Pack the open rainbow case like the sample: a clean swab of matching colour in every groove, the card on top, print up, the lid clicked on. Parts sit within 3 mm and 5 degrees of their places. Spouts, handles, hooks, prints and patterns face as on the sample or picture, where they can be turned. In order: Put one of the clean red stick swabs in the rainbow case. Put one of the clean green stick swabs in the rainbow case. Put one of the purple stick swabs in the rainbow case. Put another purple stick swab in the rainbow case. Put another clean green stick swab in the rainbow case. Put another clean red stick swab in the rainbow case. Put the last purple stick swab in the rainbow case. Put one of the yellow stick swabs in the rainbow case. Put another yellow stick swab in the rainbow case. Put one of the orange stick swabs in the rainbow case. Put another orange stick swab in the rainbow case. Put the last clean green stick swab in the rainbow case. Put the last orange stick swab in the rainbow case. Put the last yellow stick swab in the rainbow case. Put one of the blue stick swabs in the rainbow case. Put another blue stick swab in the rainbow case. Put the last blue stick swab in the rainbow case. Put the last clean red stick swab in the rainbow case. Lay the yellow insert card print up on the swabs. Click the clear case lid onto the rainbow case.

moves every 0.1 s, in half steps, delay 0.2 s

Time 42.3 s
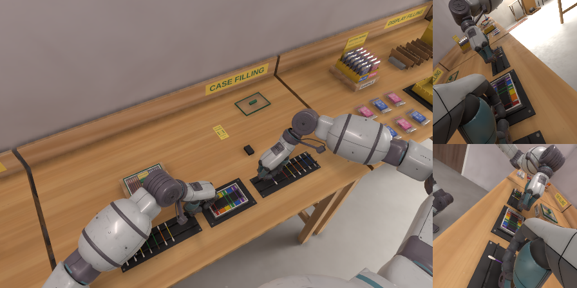C552 R557741405501600498411500455000t524550633i528565635m509554585e675680364 L496743371501600499419500441000t524455633i527428635m508446593e403711276

R417502457e454494537 L425502449e467494422
R420502460 L431504453498502499500e471494427
R429504465 L435504458
R446508472 L451506469
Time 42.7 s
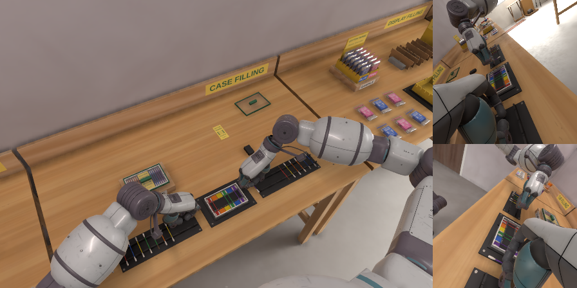C552 R540741396501600498411501455000t524550633i528565635m509554585e666680372 L480743360501600499418500442000t524455633i527428635m508446593e395709259

R464506481t501503499m500501499 L466506480
R484504491 L486506490
hold
R500500500 L500498500500502500500
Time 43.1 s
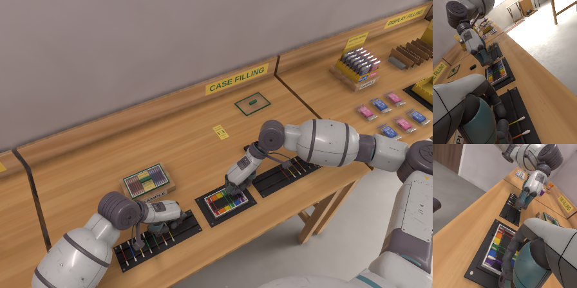C552 R530742391501600498411501455000t524550633i528565635m509555585e658680377 L471744354501600498418500442000t524455633i527428635m508446593e391709248

L500500500
hold
hold
hold
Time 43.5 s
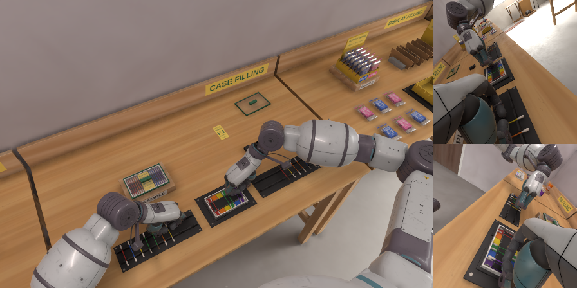C552 R529742391501600498411500455000t524550633i528565635m509555584e658680377 L471744354501600498418500443000t524455633i527428635m508446593e391709247

R499506502 L499512502
R499510504498502499500 L499526502
R499514504 L499528502
R499512504499502498500 L500518500t500499500i500501500
R500510500 L500508500t500496500i500505500
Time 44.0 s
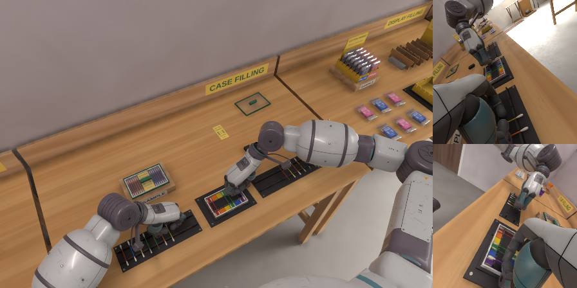C552 R529743391501600498410500456000t524550633i528565635m509555584e658680377 L471747354501600498418500443000t524455633i527428635m508446593e391710247

R500506500t500502499i500498499
Rt500501500i500499500 Lt500497501i500505500
Rt500499500i500501500 Lt500497501i500503500
Lt500502501i500501500
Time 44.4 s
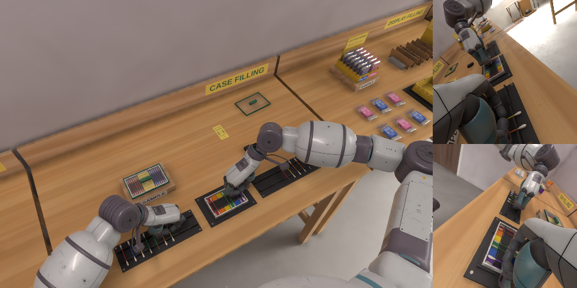C552 R529746391502600497410501456000t524550633i528565635m509555584e657681378 L471749354501600498418500443000t524452632i527432635m508446593e391711247

Rt500498500i500502500 Lt500500499i500501499m500500499
Rt500496500i499505500m500500503 Lt501499498i501502498m501500496
Rt500495500i499506500m500499506
Rt500497500m500499506 Lt500498499i500503499m500500496
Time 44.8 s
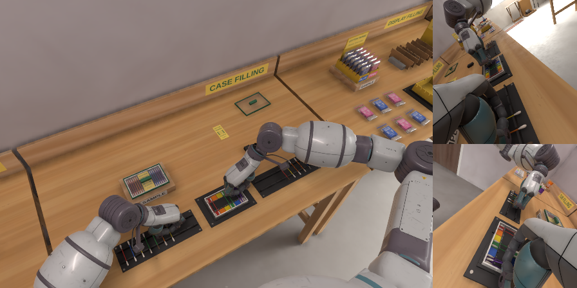C552 R529746392502600497410501456000t524549633i528566635m509555584e657681378 L471749354501600498418500443000t524451633i528434635m508446593e391711247

Rm500500503 Lt500498500m500500496
Rm499500503
R500498500 L500500500m500499497
R500490500m500500502 L500490500
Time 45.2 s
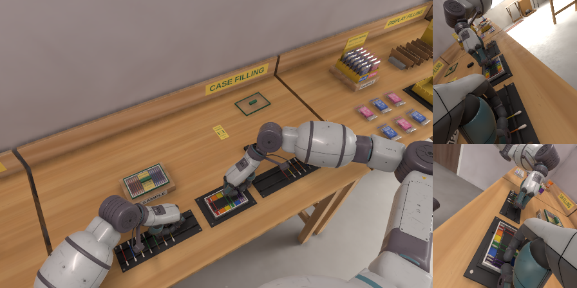C552 R529746392502600497410501456000t524545633i527572635m509554590e657681378 L471749354501600498418500443000t524451632i528435635m509446587e392711247

R502480501e505488497 L502480501m500500499
R513478506e508488494 L510476507t500497499
R527484514e520492487 L525480516
R549492525e533498479 L544486527
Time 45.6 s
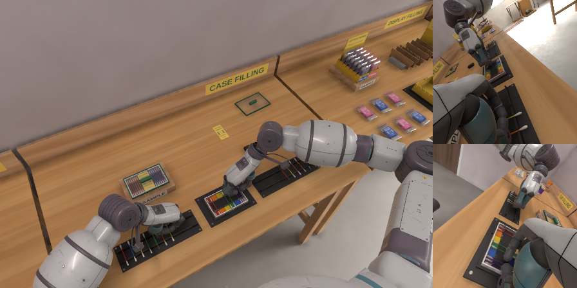C552 R529744392502600497410501456000t524545633i527573635m509554593e657680378 L471747354501600498418500443000t524451633i528435635m509445585e391710247

R567494534e546500470 L560490538
R581494543499500502500e550500465 L570492545e524498574
R587496544 L576496547e530494577
R589496545 L577494550
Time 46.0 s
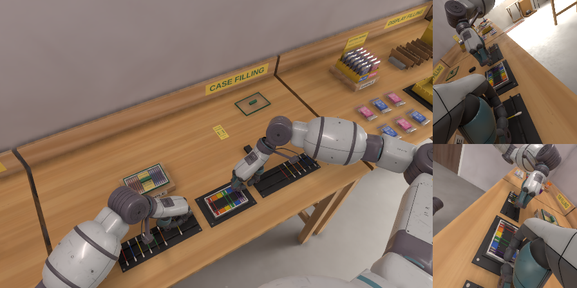C552 R538741396502600497410501456000t524545633i527573635m509554593e663679374 L479744360501600498418500443000t524450633i528435635m509445584e394710256

R589502545501498498500 L580502548
R589502545 L579502552
R587502544 L577502550
R583504543 L572504546
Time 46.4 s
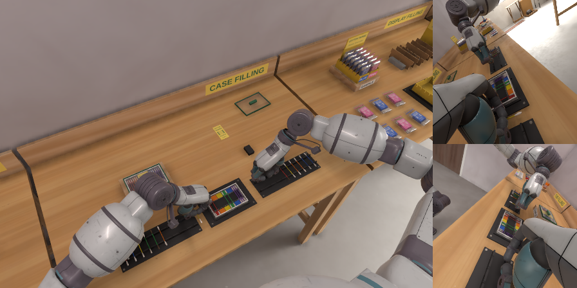C552 R557740405501600497410500456000t524545633i527573635m509554593e673680366 L495743370501600498418500443000t524450633i528435635m509445584e401710273

R577506537 L565504542e541498560
R558506529 L551506532
R538504519502500501500 L533504522
R516504509 L516506509
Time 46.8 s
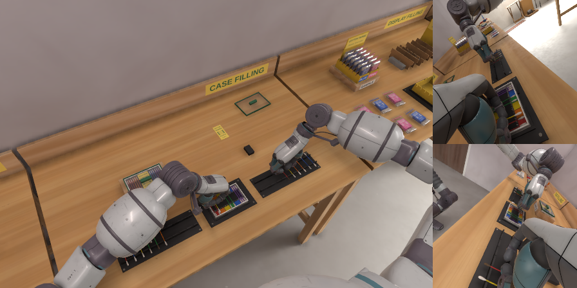C552 R574741414501600497410500456000t524545633i527573635m509554593e680680360 L510744379501600497418499443000t524450633i528435635m509445584e410711288

hold
R500500500
hold
R500502500
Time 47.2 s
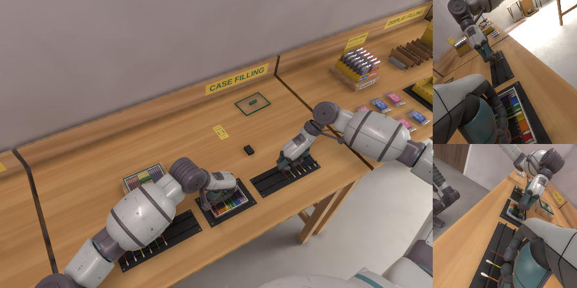C552 R579742417500600498410499456000t524545633i527573635m509554593e681680358 L515745382501600498418500443000t524450633i528435635m509445584e414711292

R500514500 L499506502498498499500
R500526500 L499514502496498499500
R499528502 L499520504495498496500
R499518502t500501500i500498500 L499518504495498496500
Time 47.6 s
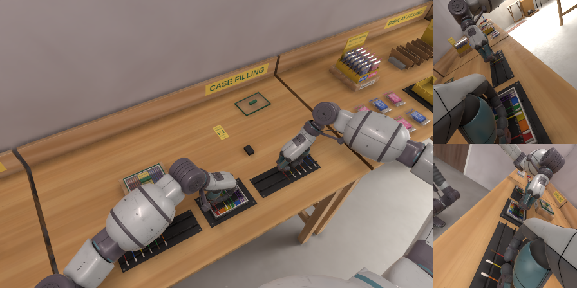C552 R579743417501600498410500456000t524545633i527573635m509554593e681680358 L515745382501600498418500443000t524450633i528435635m509445584e414711292

R500508500t500505500i500495500 L498512501
L501508498
Rt500504500i500496500 Lt500499500i500501500
Rt500503500i500497500 Lt500501500i500499500
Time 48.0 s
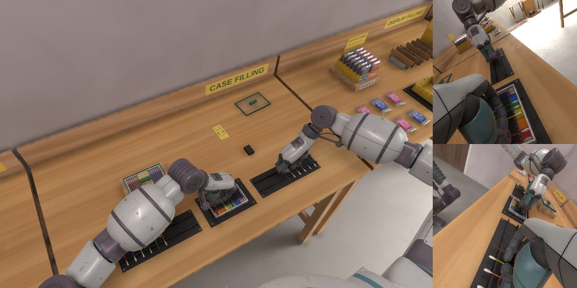C552 R579747417501600498410500456000t524546633i527570635m509554593e681681358 L515749383503600495419500442000t524450633i528435635m509445584e414714291

Rt500500499i500498499m500500499
Rt501503498i501496498m500500497 Lt500502500i500498500
R500502500t501501499i501498499m500499496 Lt500504500i499495500m500500502
Rt501502499i501498499m500500496 Lt500505500i499494500m500500505
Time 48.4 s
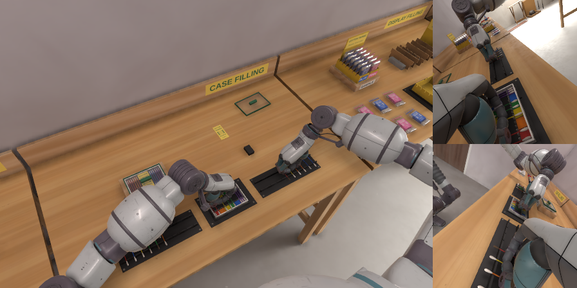C552 R579747417500600498410500456000t524549633i528567635m509554593e681681358 L515749383503600495419500442000t524451633i528434635m509445584e414714291

Rt501504498i501496498m500500496 Lt500503500m500500503
Rt500505498i500495498m500500496 Lm500500503
Rm500500496 Lm500500503
R500500500m500500496 L500498500
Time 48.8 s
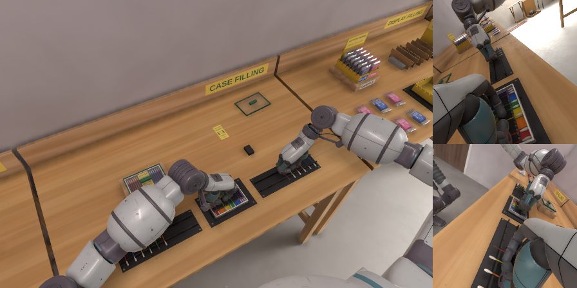C552 R579747417500600498410500456000t524550632i528566635m509554587e681681358 L515749383503600495419500442000t524456633i527428635m509446588e414714291

R499490502t501505498m500500496 L500488500m500500503
R498480499m500500496 L498478499
R487476494m500501497 L489476495
R472480483 L477480485
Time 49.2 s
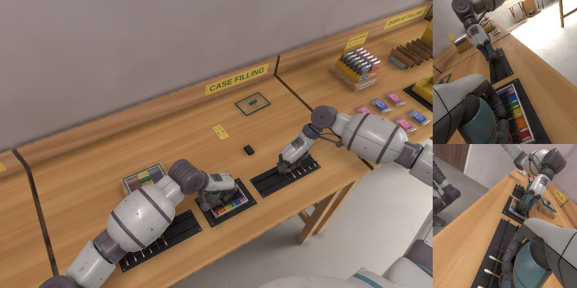C552 R579746417501600498410500456000t524550633i528565635m509554582e681681358 L515748383503600495419500442000t524456633i527428635m509446591e414714291

R448486472e485492516 L460486474502500501500e468488466
R430488463 L444490465e460488451
R415490456 L431492457
R410496451 L426494453500500500500
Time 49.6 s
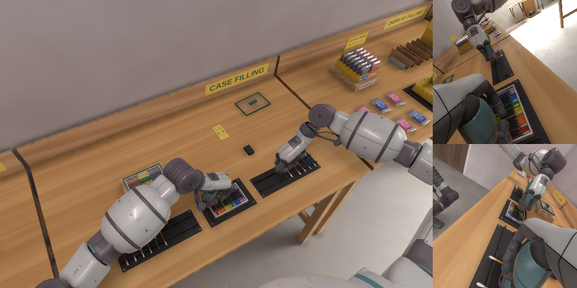C552 R574742414501600498410500456000t524550633i528565635m509555579e680680360 L510744380503600495419500442000t524456633i527428635m509446593e411711288

R406500450 L427498451
R406500450 L427500451501502502500
R406498452e453496538 L426500453e463490427
R408500450e449494539 L427502451e466488425
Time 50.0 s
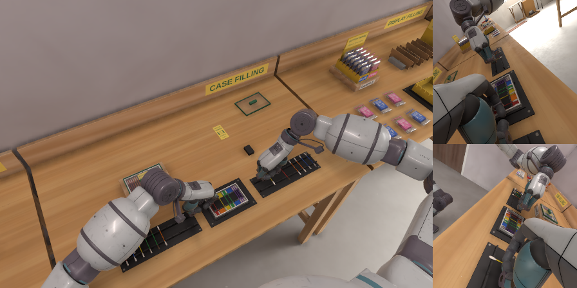C552 R555741404501600498410500456000t524550633i528565635m509555579e673680366 L496743370503600496419500442000t524456633i527428635m509446593e402711274

R408500450e445496540 L426502453e468490424
R408504450e442500541 L429504452500500500500e472494423
R412504453e443500538 L429504456
R421504458e444500534 L436504461501502502500
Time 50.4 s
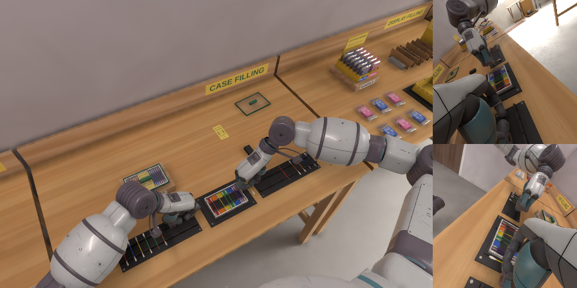C552 R536741394501600498410501456000t524550633i528565635m509555579e662679374 L480743360502600497418500443000t524456633i527428635m509446593e394709258

R441504468 L453506469
R461504478 L469504478
R482506489 L484504489
R495502496
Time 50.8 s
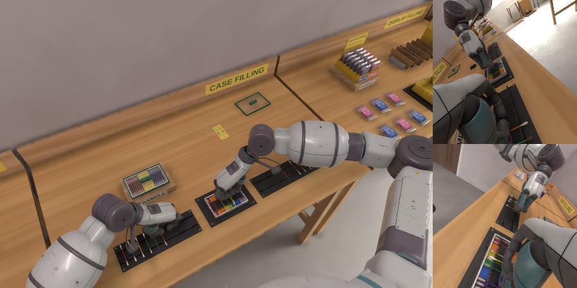C552 R519742385501600498410500456000t524550633i528565635m509555579e651679382 L467744352501600499418500443000t524456633i527428635m509446593e390708244

hold
hold
R499508502499500498500 L502514501
R499516502495498496500 L502526499
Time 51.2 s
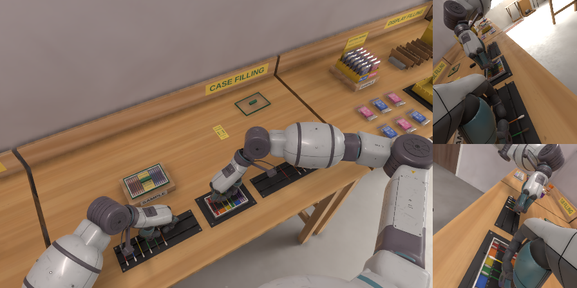C552 R517742384501600498410500456000t524550633i528565635m509555579e649679383 L465744351501600498418500443000t524456633i527428635m509446593e390708242

R499520502495498496500 L500528500
R501518502495500496500 L499518502t500499500i500501500
R502512501 L500508500t500495500i500505500
R500510500t501504498i501496498m500501499
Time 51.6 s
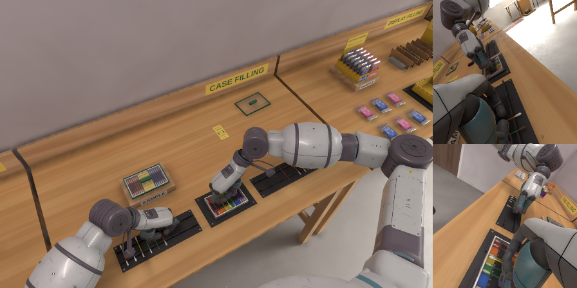C552 R517745384503600496411500455000t524550633i528565635m509555579e647680383 L465748351501600498418500443000t524456633i527428635m509446593e390710241

Rt500501499i500499499m500501500 Li501505500
Rt500499500i500501500m500499500 Lt500497501i500503500
Rm500499501 Lt500501500i500501499
Rt500499500i500501500 Lt501499499i501502498m500500498
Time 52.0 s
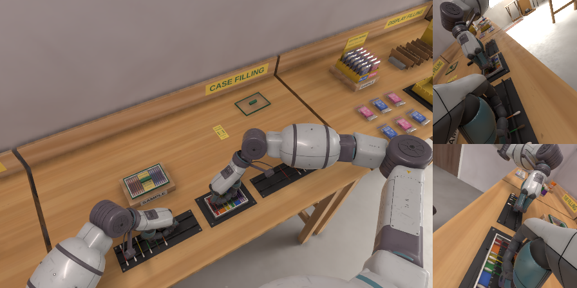C552 R517747384504600494411501455000t524550633i528565635m509556579e647681384 L465749351501600498418500443000t524451633i527433635m509446593e390710241

Rt500496500i499504500m500500504 Lm500500496
Rt500495500i499506500m500500507 Lt501498499i500502499
Rm500499509 Lm500500496
Rm500500507 Lm500500496
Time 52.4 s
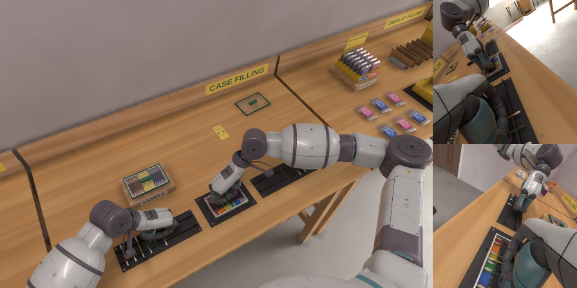C552 R517747384504600494411501455000t524548633i528567635m509555581e647681384 L465749351501600498418500443000t524451632i528434634m509446591e390710241

Rm500500503
R500498500m500500503 L500500500m500500498
R500488500m500500503 L500490500
R502478501 L502478501
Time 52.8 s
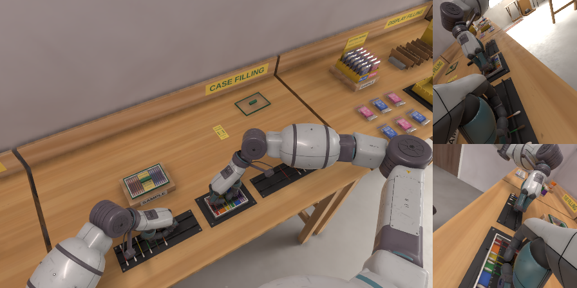C552 R517747384504600494411501455000t524544633i527572635m509554590e647681384 L465749351501600498418500443000t524451632i528434634m509446586e390710241

R513476506e514486494 L508476507i500501500m500500499
R527478514 L518482511
R548482527 L532488520e506494535
R567488536499500502500 L544490527t500497499i500502499e511496547
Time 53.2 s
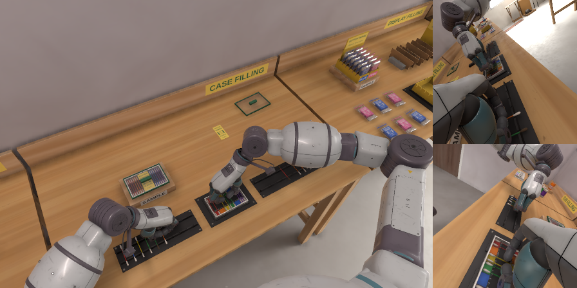C552 R518744384504600494411501455000t524544633i527572635m509554592e648680383 L466746351501600499418500443000t524450632i528434634m509446585e390709242

R579492542501500502500 L554492535m500499498e515500556
R587496546 L558496538t501496499i501503499m500499497
R588498547 L558498538t501496498i501504498m500500497
R588500549 L558498538m500500497
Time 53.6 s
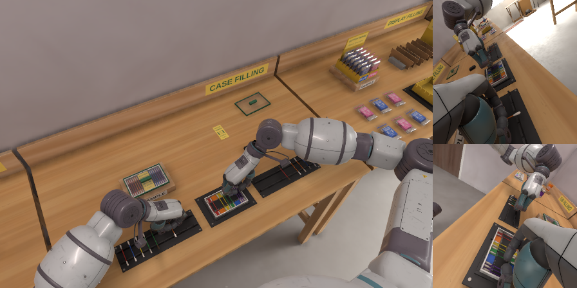C552 R531741391502600495411500455000t524544633i527572635m509554592e658679377 L474744357501600498418500443000t524450632i528434635m509445584e392709251

R587500546502500501500e546498463 L558498538t500496498
R587500546e541494466 L558498538
R589500545502500499500 L558500538
R588502547 L558504536e529504558
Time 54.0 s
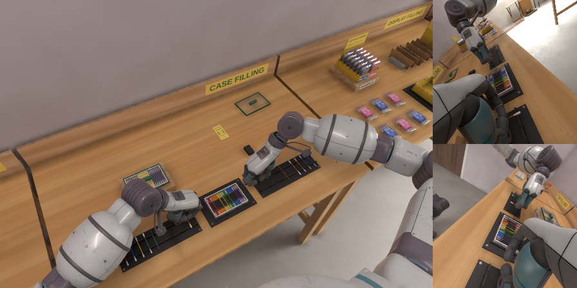C552 R549740401501600496411499455000t524544633i527572635m509554592e669680369 L486743364501600498418499443000t524450633i528434635m509445580e397710264

R586502548 L558502538e529498556
R587504546502500501500 L558502536e530500553
R583504545 L554504535e533504551
R574504538 L549504531e531504544
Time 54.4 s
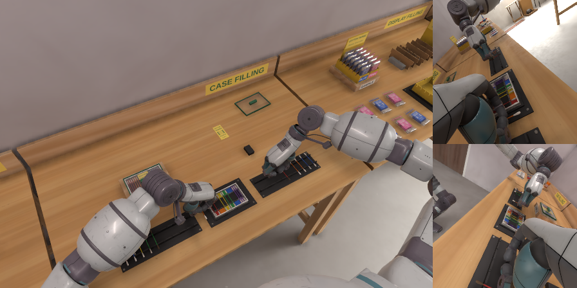C552 R567741411501600497411500455000t524544633i527572635m509554592e677680362 L499743372501600498418499443000t524450633i528434635m509445579e403710277

R556504529 L537504523e523504534
R536504521 L524504517e515502521
R518502509 L512504510
R505500504 L503500503
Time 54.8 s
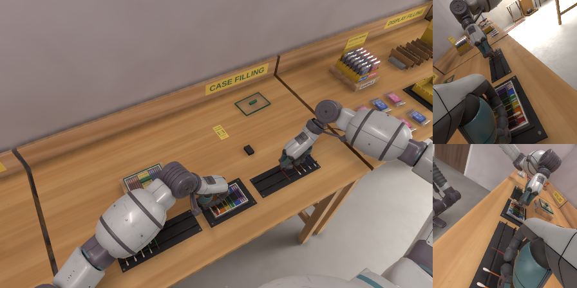C552 R583742419500600498411499455000t524544633i527572635m509554592e682680357 L509744379501600498418499443000t524450633i528434635m509445579e409711286

hold
hold
R500514500 L500508500498498499500
R499528502 L500514500
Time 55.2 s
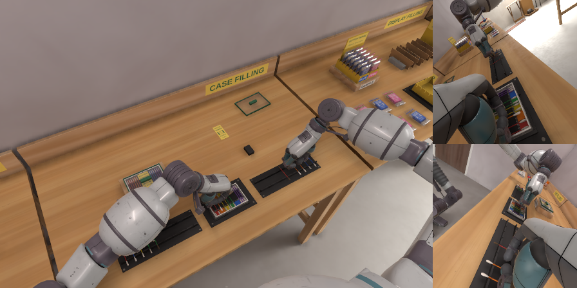C552 R585742420501600498411500455000t524544633i527572635m509554592e682680357 L510745380501600498418500443000t524450633i528434635m509445579e410711288

R499530502 L500516500
R499520502t500501500i500499500 L500514500498500499500
R500508500t500505500i500495500 L501510498
L501506498i500503499
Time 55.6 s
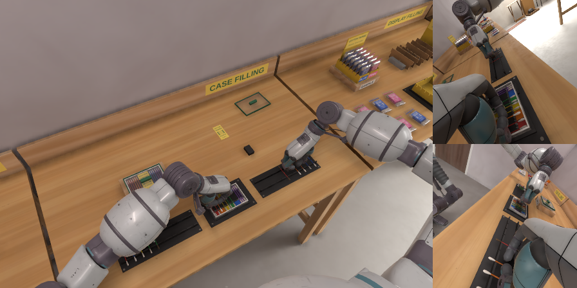C552 R585746420501600498411500455000t524544633i527572635m509554592e681680358 L510747380501600497418499442000t524450633i528434635m509445579e411712288

Ri500495500 Lt500499500i500501500
Rt500503500i500496500 L500502500t500501500i500499500
Rt501500500i500499500
Rt501503499i501497498m500500498 Lt500502500i500498500
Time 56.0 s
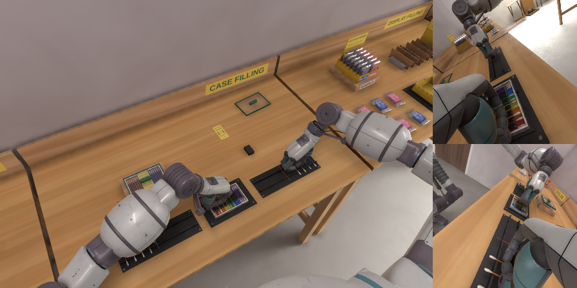C552 R585747420501600498411500455000t524549633i527568635m509554592e681681358 L510748379501600497418499442000t524450633i528434635m509445579e411713287

Ri501497498m500500496 Lt500503500i500496500m500501503
Lt500505500i499495500m500500507
Rt500502499m500500496 Lm500501509
Rm500500496 Lm500500508
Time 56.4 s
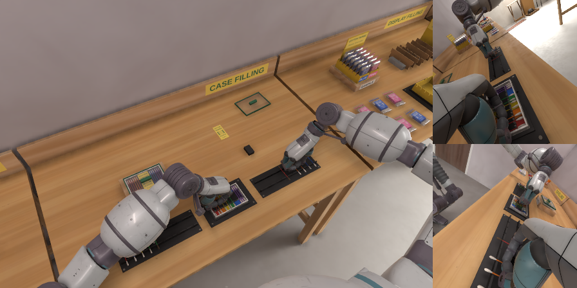C552 R585747420501600498411500455000t524550633i528566635m509554590e681681358 L510748380501600497418499442000t524452633i528432635m509445580e411713287

Li500499500m499500506
R500498500m500500498 L500498500
R500488500 L500488500m500500502
R498478499 L498478499
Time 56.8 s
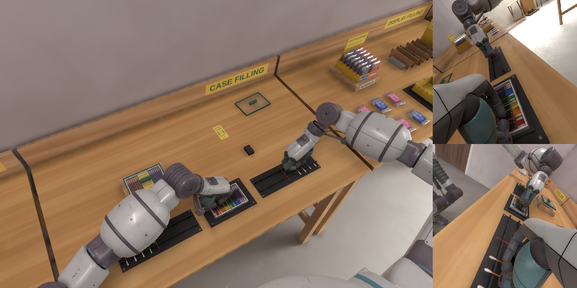C552 R585747420501600498411500455000t524550633i528566635m509554585e681681358 L510748380501600497418499442000t524456633i527428635m509446591e411713287

R488476492 L490478493m500500501
R472482483 L477484485
R448486472 L459490476
R428490462 L443492467
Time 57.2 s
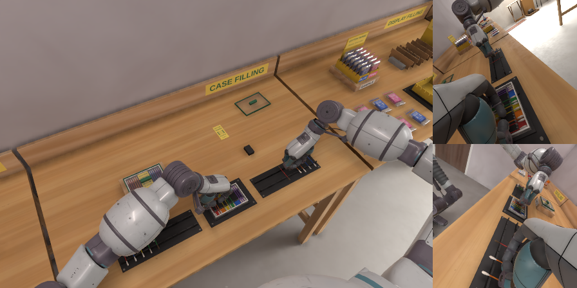C552 R584744420501600498411500455000t524550633i528566635m509554585e682680358 L510745379501600497418499443000t524456633i527428635m509446592e410712287

R413492454e479496523 L433496460e458492436
R408496450e474494526 L427498456500500500500e456490429
R406496450e469496528 L428498454e461492428
R406498450e466500532 L428498454e465496427
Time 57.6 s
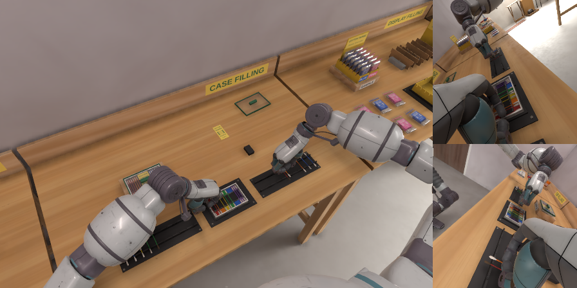C552 R570742413502600498411500455000t524550633i528566635m509554585e678680361 L499743373501600497418499442000t524456633i527428635m508446593e404711277

R406500450e461500534 L427498456500502500500e467492428
R406500450e458498536 L426500455
R406500450 L428500454
R407500448 L428502454
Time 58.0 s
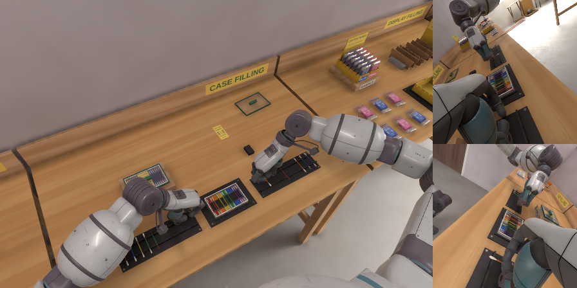C552 R551741402502600498411501455000t524550633i528566635m509554585e670679368 L484743363501600498418500443000t524456633i527428635m508446593e396709262

R407502448501500502500 L427502456
R408504450e436496540 L427504456500500500500
R412504453e437494538 L431504457
R421504458e438496534 L438504461
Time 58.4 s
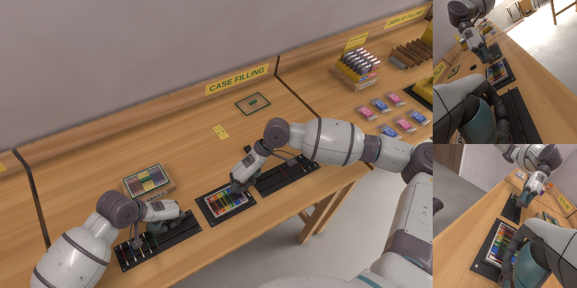C552 R532741391502600498411501455000t524550633i528566635m509554585e659680376 L469743354501600498418500443000t524456633i527428635m508446593e391708246

R439506466 L453506469
R461504478 L468504480
R480502490 L486502492
hold
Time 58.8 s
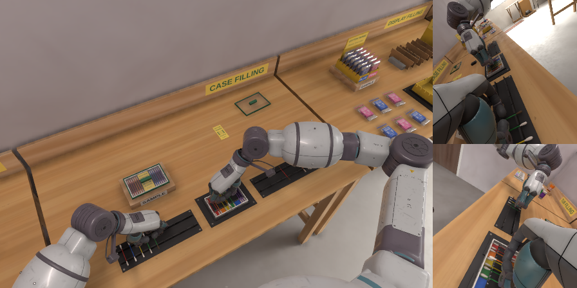C552 R515742382502600498411501455000t524550633i528566635m509554585e647679384 L456744345502600499418501443000t524456633i527428635m508446593e388707233

hold
R502500501 L500500500
L500504500
R500508500500502500500 L500514500
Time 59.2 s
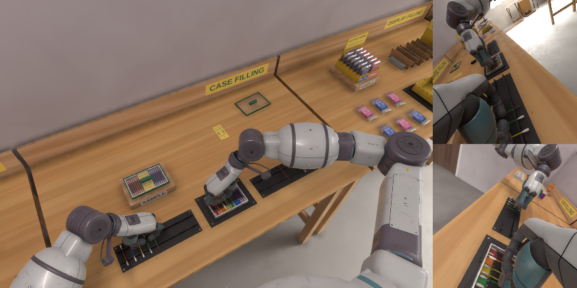C552 R513742381501600498411500455000t524550633i528566635m509554585e645679385 L454744344501600498418500443000t524456633i527428635m508446593e388707231

R502518501 L500526500e501502496
R502522501500504500500 L500526500
R502518501 L500518500t500499500i500501500
R500514500500502500500 Lt500495500i500504500
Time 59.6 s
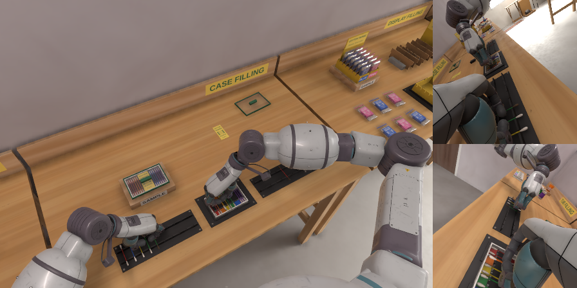C552 R513744381501600498410500456000t524550633i528566635m509554585e645680384 L454747344501600498418500443000t524456633i527428635m508446593e388707231

R499508502i500498499 Lt500496501
R499504502t500501500i500499500 L498506499t500496501i500504501
Rt500499500i500501500 Lt500496500i500504501
Lt500500499i500500501
